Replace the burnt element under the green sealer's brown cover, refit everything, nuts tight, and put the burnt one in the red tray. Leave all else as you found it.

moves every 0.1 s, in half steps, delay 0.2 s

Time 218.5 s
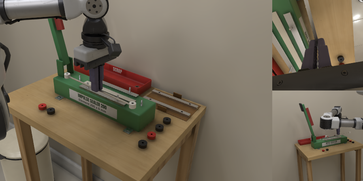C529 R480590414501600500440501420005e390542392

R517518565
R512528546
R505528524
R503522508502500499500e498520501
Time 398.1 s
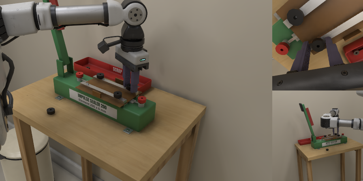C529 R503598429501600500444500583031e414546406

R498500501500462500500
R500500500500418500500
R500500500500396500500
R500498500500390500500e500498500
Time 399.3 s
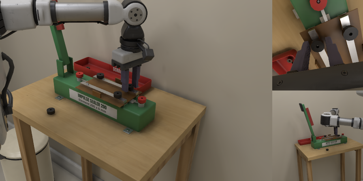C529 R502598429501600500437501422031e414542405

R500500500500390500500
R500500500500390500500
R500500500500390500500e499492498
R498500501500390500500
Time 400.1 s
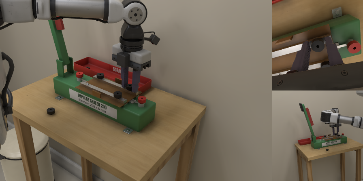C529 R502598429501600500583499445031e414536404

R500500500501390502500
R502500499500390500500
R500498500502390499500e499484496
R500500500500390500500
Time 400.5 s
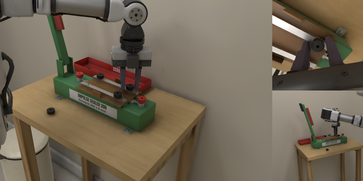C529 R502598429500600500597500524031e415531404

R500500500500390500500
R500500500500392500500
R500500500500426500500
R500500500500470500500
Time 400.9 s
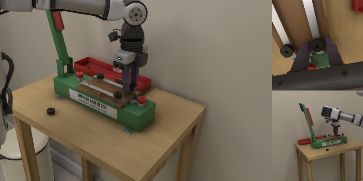C529 R502598429501600500547499588031e416527403

hold
R500500500500500500469
hold
hold
hold
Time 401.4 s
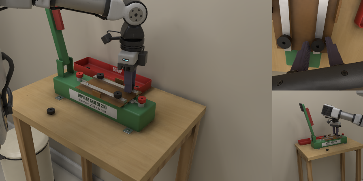C529 R502598429501600500525499597031e416525402

hold
hold
R500500500500504500500
R500500500500538500500
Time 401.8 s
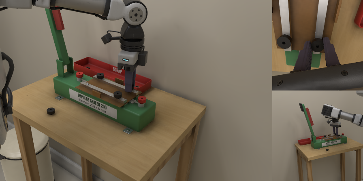C529 R502598429501600500526499597023e416525402

R500500500500582500500
R500500500500604500500
R500500500500608500500
R500500500500610500500
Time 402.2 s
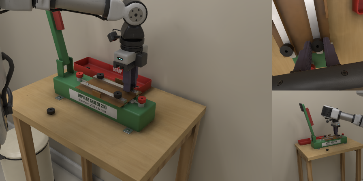C529 R502598429501600500562499579023e416527403

R500500500500610500500e496528505
R500500500500610500500
R500500500500610500500
R500500500500608500500
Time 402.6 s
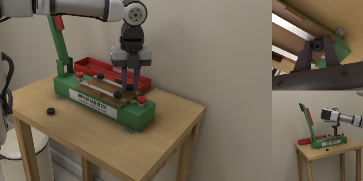C529 R502598429501600501600499508023e415532404

R500500500500608500500
R500500500500610500500
R500500500500610500500
R500500500500610500500
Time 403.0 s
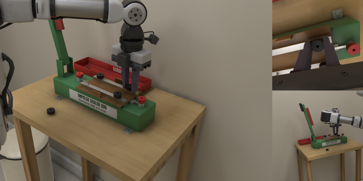C529 R502598429501600500574500432023e414536404

R500500500500610500500
R500500500500610500500
R500500500500610500500
R500500500500610500500
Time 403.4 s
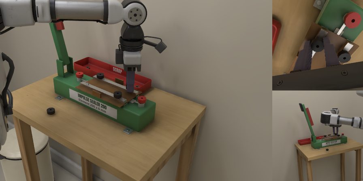C529 R502598429501600500500500400023e414539405

R500500500500610500500
R500500500500610500500
R500500500500608500500
R500500500500596500500
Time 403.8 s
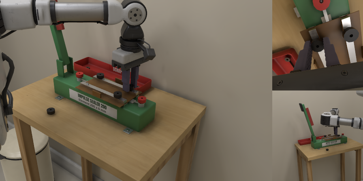C529 R502598429501600500426501433023e414542405

R500500500500582500500
R500500500500568500500e498514501
R500500500500552500500
R500500500500532500500
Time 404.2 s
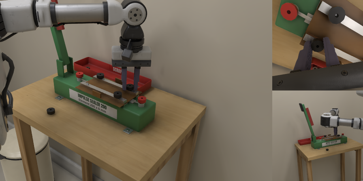C529 R502598429501600500401501488023e414543405

hold
hold
R500500500500518500500
R500500500500536500500
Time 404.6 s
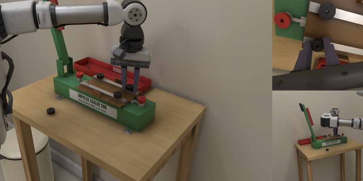C529 R502598429501600500401501514023e414545405

R500500500500542500500
R500500500500540500500
R500500500500526500500
hold
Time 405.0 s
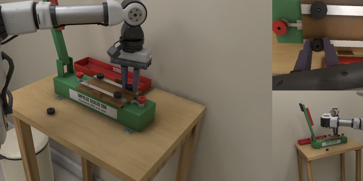C529 R502598429501600500407501537023e414545406

hold
R500500500500502500510
R500500500500502500508
hold
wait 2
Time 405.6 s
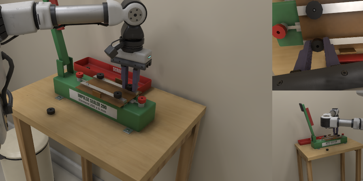C529 R502598429501600500410501544023e414546406

hold
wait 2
R500490500500498500505
R496478498500496500500
R478470494500484500500
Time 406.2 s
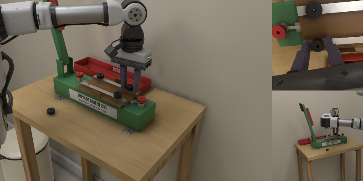C529 R502598429501600500410501545031e414546406

R460470490500470500500
R441478485500464500500
R428490482500462500500
R424498480500462500500
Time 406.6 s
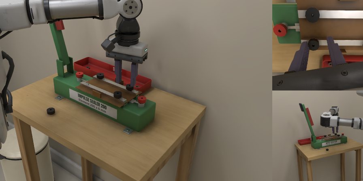C529 R499594429501600500407501536036e410542404

R421498479500464500500
R421498479500464500500
R421500479500464500500
R423502481498464501500
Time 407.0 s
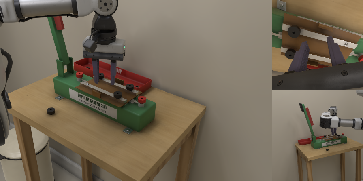C529 R484592425501600501400501509036e395541395

R421500485497462500500
R420500491500462500500
R420502498500464500500
R422506504498464501500
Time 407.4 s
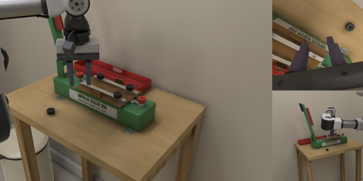C529 R464591421501600501403501477036e380541383

R426516508498464501500
R443536508500464500500
R462554506500464500500
R482560503498464501500e490534490
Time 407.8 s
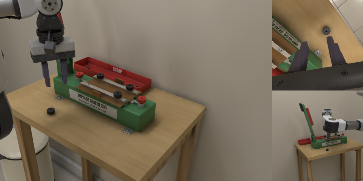C529 R447593421501600501413501451036e371542371

R496556501500462500500
R500546500500462500500
R500536500500466500500
R500526500500478500500
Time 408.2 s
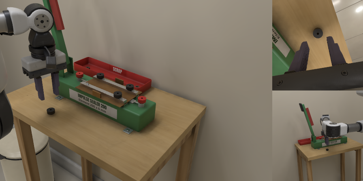C529 R442605422501600500430501429036e368549368

R500516500
hold
R500502500
hold
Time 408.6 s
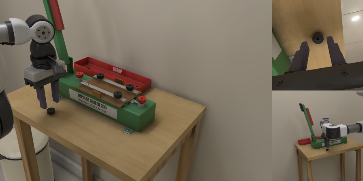C529 R442611422501600500443501418036e368551368

hold
R500516500501500502500
R502530499
R502530499
R499524498
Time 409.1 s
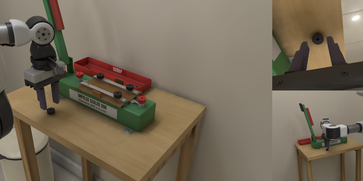C529 R442613422501600501443501418036e368552368

R499514498
R500504500
hold
R500500500500500500464
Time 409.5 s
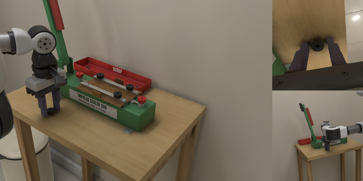C529 R442618422501600501443501418036e368554368

R500500500
hold
hold
hold
hold
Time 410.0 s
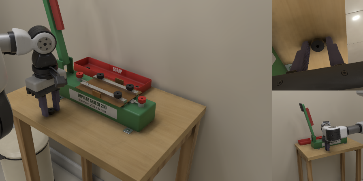C529 R442618422501600501443501418025e368554368

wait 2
R500494500
R500488500500498500500
R500480500500486500500
R500472500500474500500
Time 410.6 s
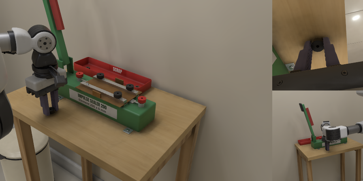C529 R442617422501600501443501418023e368554368

R500464500500468500500
R500458500498466501500
R500452500498464501500
R500448500500464500500
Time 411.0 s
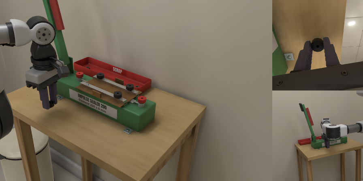C529 R442612422501600501457501410023e368551368

R502446499500464500500
R504446499500464500500
R516452498500464500500
R530458497500464500500
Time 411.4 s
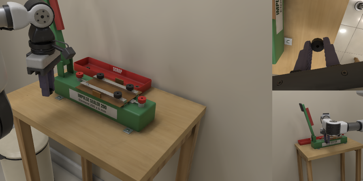C529 R442599422500600501487501401023e368545368

R542472496500464500500
R549486495499464498500
R553494497500466500500
R552498503500466500500
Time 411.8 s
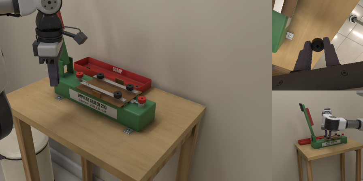C529 R449591421500600500515500401023e372538371

R551500514500464500500
R545500526500464500500e536498541
R535502533502464499500
R527502535502464499500
